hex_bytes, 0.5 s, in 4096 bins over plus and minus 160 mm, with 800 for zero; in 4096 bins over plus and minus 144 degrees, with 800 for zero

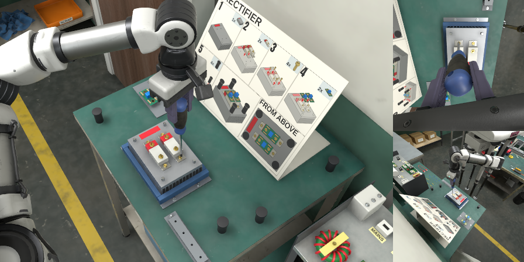R -34 662 547, -1 100 0, -68 -1 -74, 33. Base. Camera 906, 0 80 60, 100 0 0

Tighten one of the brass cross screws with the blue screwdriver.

7E97F58097FE7FC489C81800800800
